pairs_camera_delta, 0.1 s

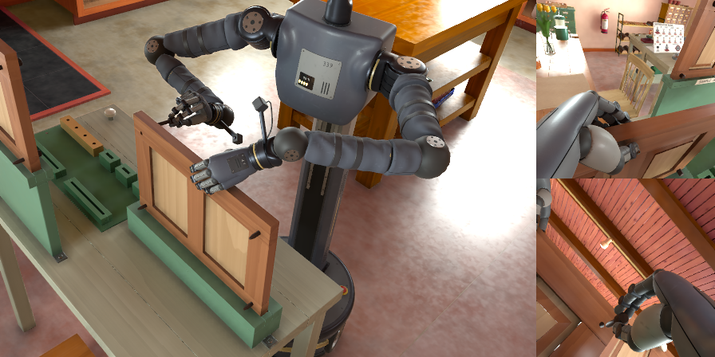R -240 -152 1440, -73 41 -55, 26 -58 -77, 9, tips 15 32 124, 24 55 125, 6 58 125, -10 43 56, -22 42 51. L -145 -21 1258, -56 16 81, 75 -32 58, 18, tips 17 -34 123, 22 -68 126, 4 -67 126, -14 -66 122, -28 -64 109. Base. Camera 1194, 10 -76 -65

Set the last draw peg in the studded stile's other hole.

R: position x=-1 y=+0 z=-1 rotation rx=+0.5 ry=-0.2 rz=-0.9 grip=-9 thumb thumb_x=+0 thumb_y=+9 thumb_z=-2 index index_x=-1 index_y=-3 index_z=-1 middle middle_x=+0 middle_y=-7 middle_z=-3 ring ring_x=+0 ring_y=-1 ring_z=+0 little little_x=+0 little_y=+0 little_z=+0 | L: position x=-1 y=+1 z=+2 rotation rx=+0.1 ry=+0.3 rz=-0.1 grip=-15 thumb thumb_x=+0 thumb_y=-32 thumb_z=-16 index index_x=-2 index_y=+21 index_z=-7 middle middle_x=+0 middle_y=+9 middle_z=-2 ring ring_x=+0 ring_y=+2 ring_z=-1 little little_x=+0 little_y=+2 little_z=+0
